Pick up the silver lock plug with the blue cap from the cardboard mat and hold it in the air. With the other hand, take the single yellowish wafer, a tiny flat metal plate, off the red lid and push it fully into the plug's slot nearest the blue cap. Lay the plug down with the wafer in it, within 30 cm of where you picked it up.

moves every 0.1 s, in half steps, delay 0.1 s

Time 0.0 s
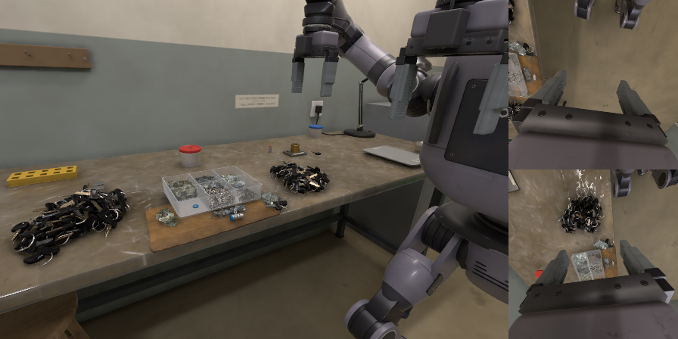C521 R540507414500600501550500414094e578469472 L564510333501600500551500414094e607464277

hold
R500506500 L500506500
R500520500e500520500 L500520500e500518500
R500536500e500536500 L500536500e500536500
R500544500e500544500 L500544500e500546500
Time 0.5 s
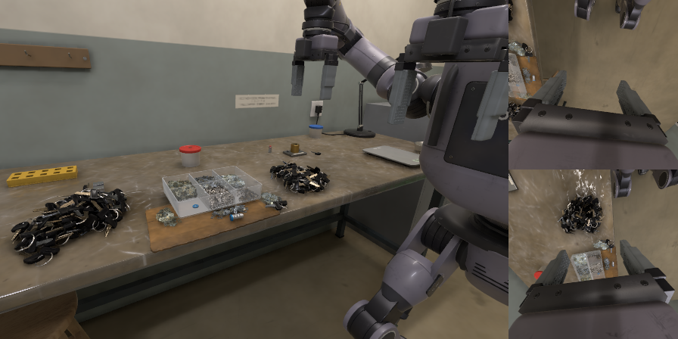C521 R540510414500600501550500414094e578471472 L564513333500600500551500414094e607466276

R500538500e502540500 L500538500e500542500
R500528500e502530498 L500528500e500530502
hold
hold
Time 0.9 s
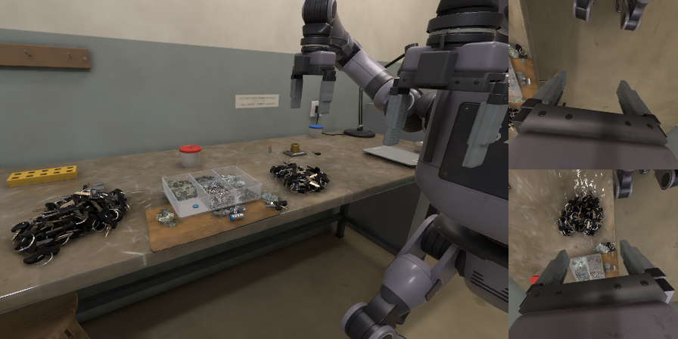C521 R540517414500600501550500414094e578479472 L564520333501600500551500414094e607474276

hold
hold
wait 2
R498500500498504500500
R494502501494508499500
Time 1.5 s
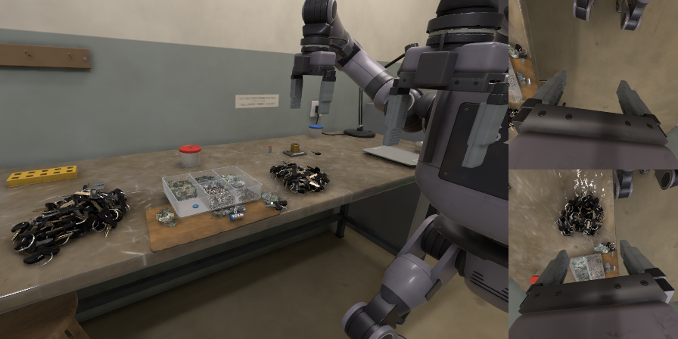C521 R540517414500600501550500414094e578479472 L564520333500600500551500414094e607474277

R490504501489516495500
R484506502483524492500
R480508502479532490500e490540515
R474510501476536487500e486548516
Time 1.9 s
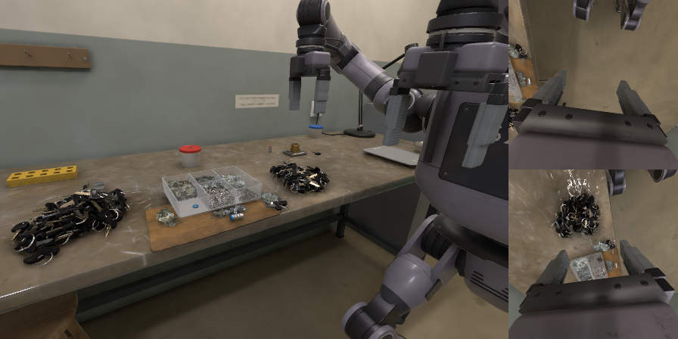C521 R538517414503600493540492409094e577483474 L564520333500600500551500414094e607474277

R470514498474540483500e481552512
R465518494471546477500e477560511
R461524490470550471500e471566507
R456528483472550465500e464568500
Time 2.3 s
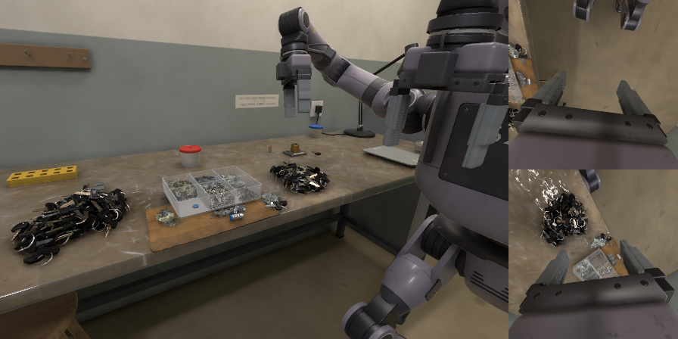C521 R532520414510596472510471405094e574494477 L564520333500600500551500414094e607474276

R453532473475550461500e455570491
R451536463479550454500e450568484
R450536451482546452500
R451538439488544447500e439556463 Le500500500
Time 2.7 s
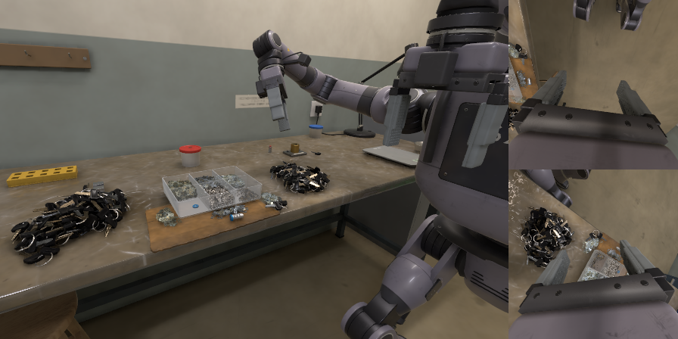C521 R522526409521584449466458416094e565508475 L564520333500600500551500414094e607474276

R453538429494540446500e436546455
R456532419502538445500e435532445
R461532410510534446500e432526433
R465528405516532450500e435510429
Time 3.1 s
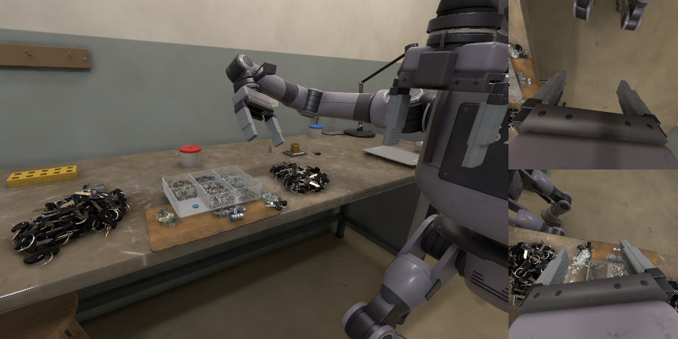C521 R512534395534570437429475434094e551518465 L564520333500600500551500414094e607474277

R469522405523530455500e439494425
R471516407529530458500e444484420
R475510410534530466500e450474419
R476506416537530472500e459464422
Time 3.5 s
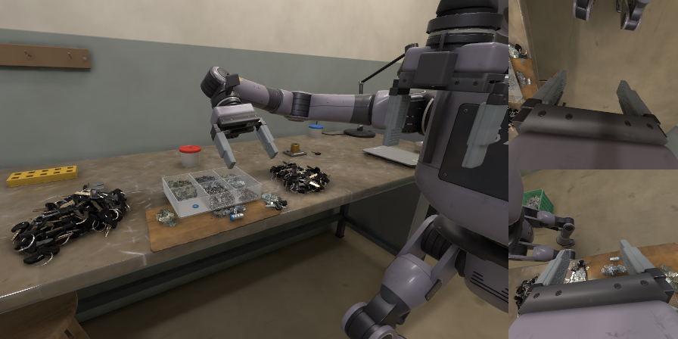C521 R505539375544566439414511450094e538518449 L564520333500600500551500414094e607475277

R477500426538532479500e469456425
R476496436537532486500e476452430
R476490446535532492500e482450434
R475484455534532496500e491448441
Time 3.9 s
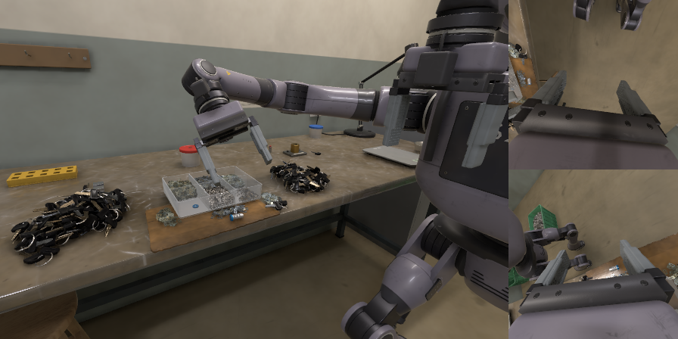C521 R500539359544573448410537477094e531510433 L564520333500600500551500414094e607474276

R476480465530530499500e498448448
R477480473524528501500e501456458
R479480478521524504500e502462462
R482482484517520506500e505468471
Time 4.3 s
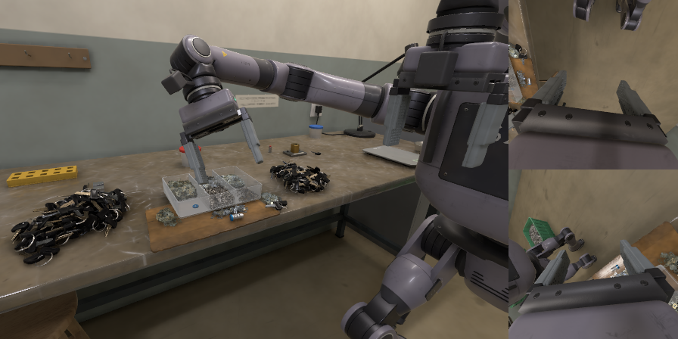C521 R495536351535583457409541505094e530499421 L564520333500600500551500414094e607474277

R486482487513518505500e503472477
R489488493508512503500
R494494497504506502500
hold
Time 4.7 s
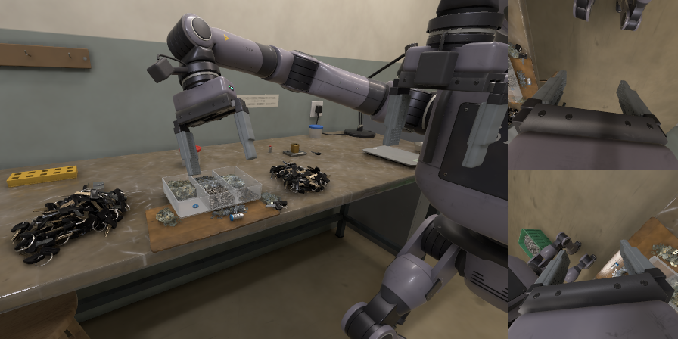C521 R492532348528588461410537520094e530494416 L564520333500600500551500414094e607474277

R500500500
hold
hold
R501504506506508501460 L498500498508492499460
R500510516512518503460 L496502498518482500460
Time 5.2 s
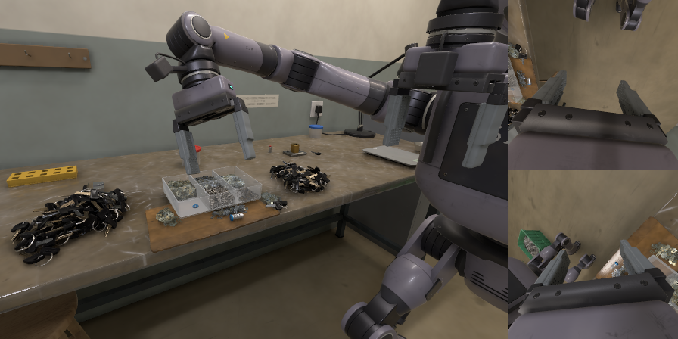C521 R492532348527588462410537522094e530493416 L564520333501600501551500414094e607474277

R501518526519532506460 L493504495532470500460
R500524536525542507500 L491506495542462501500
R501524540529548507460 L489504493546456501500
R501524540529548507467 L487504493546456501460
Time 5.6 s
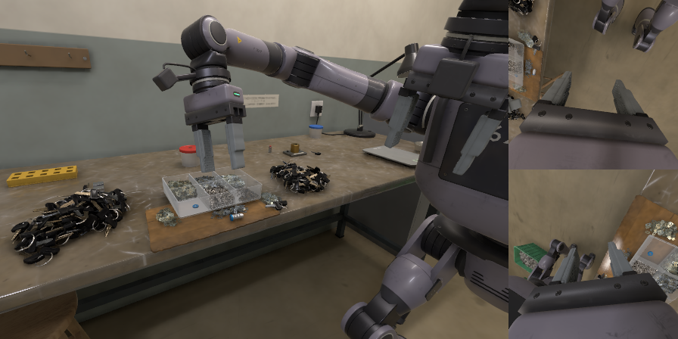C521 R492536354515594471417528548053e532491422 L562521332497597525569520430061e609479267

R501524542529548507500 L485502494548456500471
R503524542529546507500 L485502492548456500500
R503526542529548507500e511478505 L485502492548456498500e541538439
R503528540527546507500 L485500492546456499500
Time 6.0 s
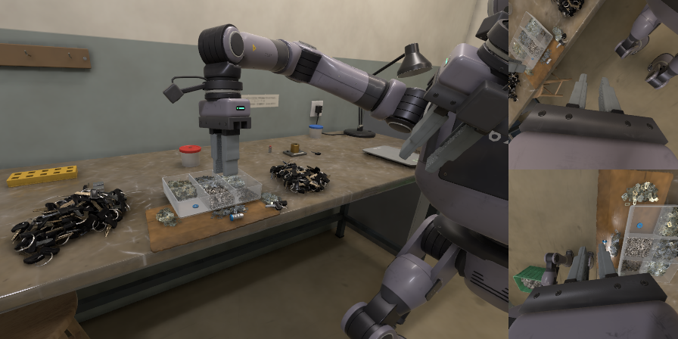C521 R493541362504599488438512577021e534488426 L559522331484583553586538466025e616488252

R503536528519530504500 L483500490546454501500
R502544514510514503500 L482500488546454501500
R501540506504506500500 L482500486548456500500
R500524500 L482498484546458501500
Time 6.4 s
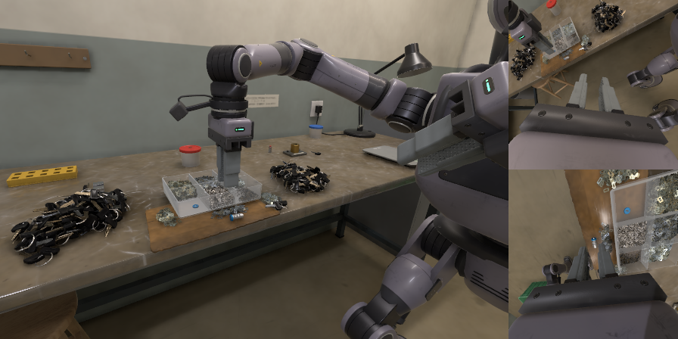C521 R493549367500600500453500588021e534487426 L556522329464563569591542509025e625495242

R500512500500500500500 L482498484546456501500
L480498484544456501500
L486498487534468500500e529478493
L493496493520482502500e518472500
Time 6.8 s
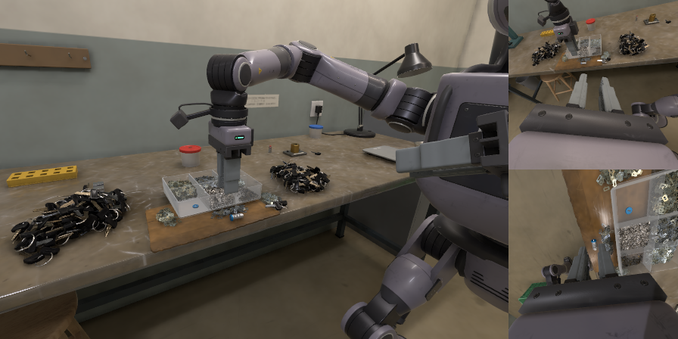C521 R493552367500600500454500589021e534488426 L552522325442540571581533548025e634499236

L493498495514486500500
L495500495512488501500e509470505
L493500493512488501500e506478503
L498500496512490499500e504506496
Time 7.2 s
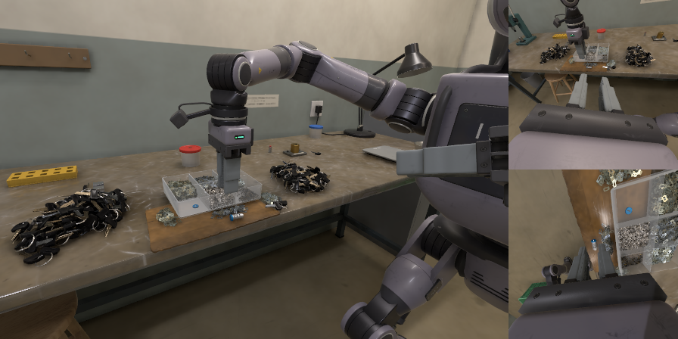C521 R493551367500600500454500589021e534488426 L551521324435532569576528559025e637493236

L498500498512490499500
L493500493516484500500
L488500485524478501500
L488498481528472501500
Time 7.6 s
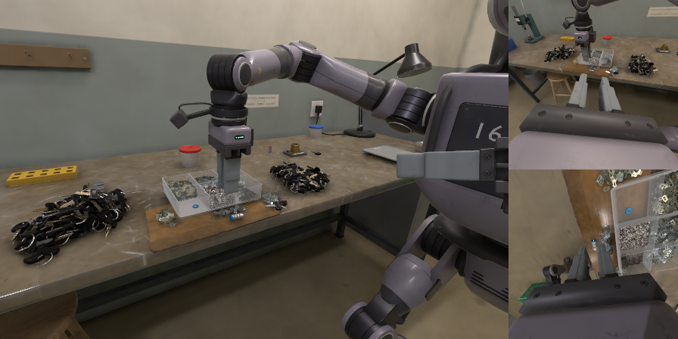C521 R493552367500600500454500589021e534488426 L550522323429525566570520568025e637502234

L488498481530470501500
L490498483528472501500
L490500487524478501500
L493498491516484500500
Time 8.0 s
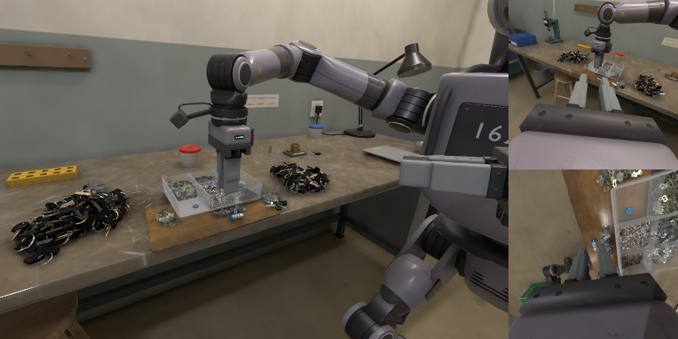C521 R493551367500600500454500589021e534488426 L548522320417513554555505583025e637527234

L495500495510490501500
L500500498
hold
hold
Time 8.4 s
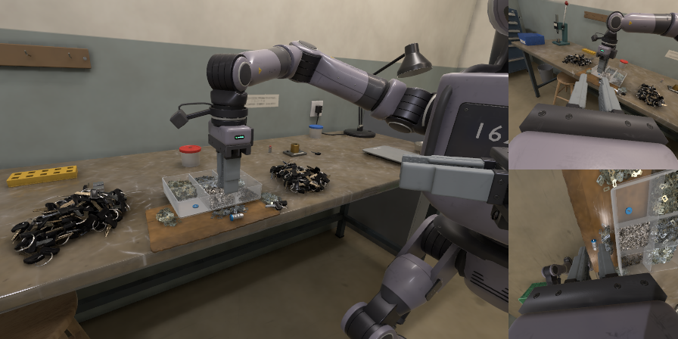C521 R493551367500600500454500589021e534488426 L547521319414510550550500587025e637535236

hold
R500510500
R500524500
R500542502
R502552502
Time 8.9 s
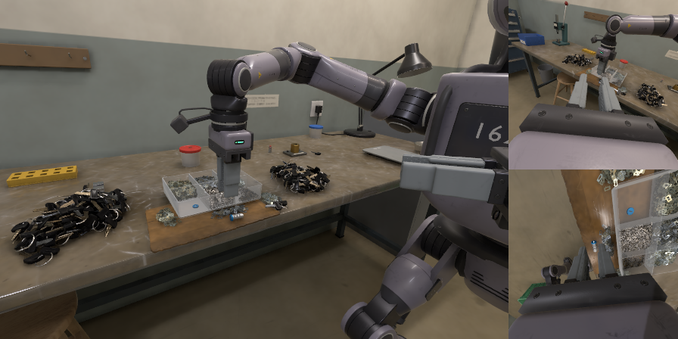C521 R493555367500600500454500589021e534489426 L547521319414510550550500587025e637535236

R502560502500502500500
R502558500e490534501
R500544500
R500530500
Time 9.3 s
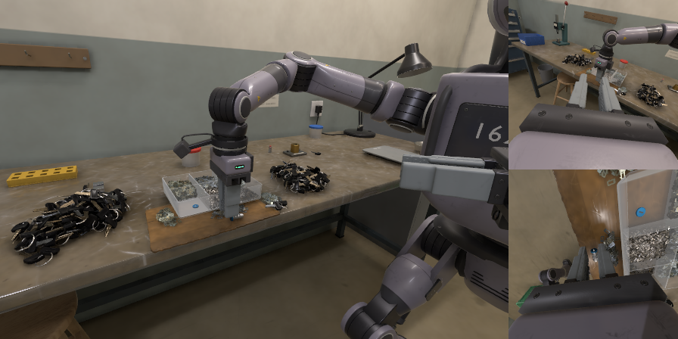C521 R494566368500600500455500589021e532494426 L547521319414510550550500587025e637535236

R500516500
R500512500
hold
hold
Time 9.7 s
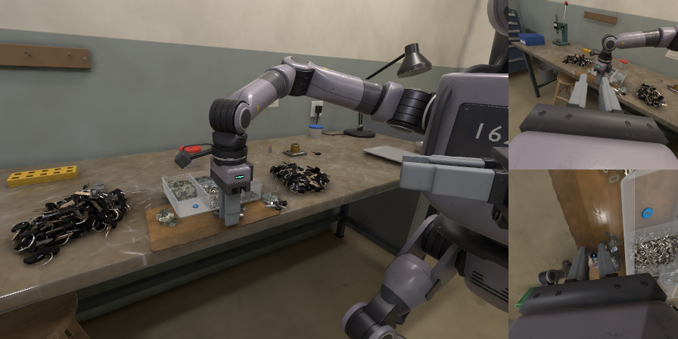C521 R494570368500600500455500589021e531497426 L547521319414510550550500587025e637535236

hold
R500500500
hold
hold
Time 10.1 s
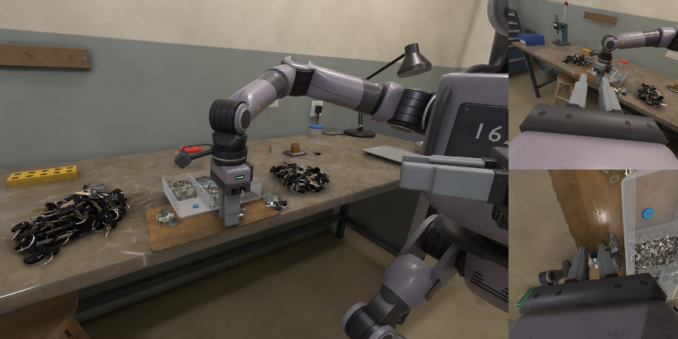C521 R494570368500600500455500589021e531497426 L547521319414510550550500587025e637535236

hold
R500500500500500500479
hold
hold
hold
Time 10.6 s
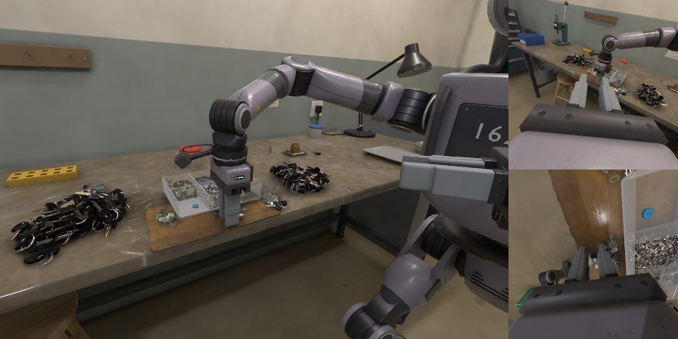C521 R494570368500600500455500589013e531497426 L547521319414510550550500587025e637535236

hold
hold
R500488500
R500472500
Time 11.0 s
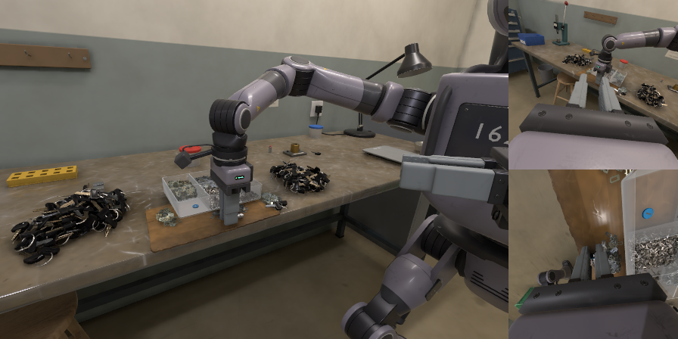C521 R494570368500600500455500589013e531497426 L547521319414510550550500587025e637535236

R500452500
R504436498500502500500
R514418482500516500500
R532408462500530500500
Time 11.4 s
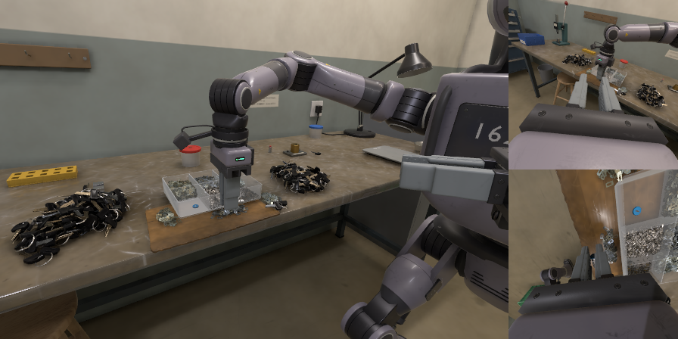C521 R494559367500600500456500590013e532493427 L547521319414510550550500587025e637535236

R550420442500546500500
R562432428500558500500 L498500500
R567442422500564500500e516448444 L489502505
R567442420500564502500 L477502513
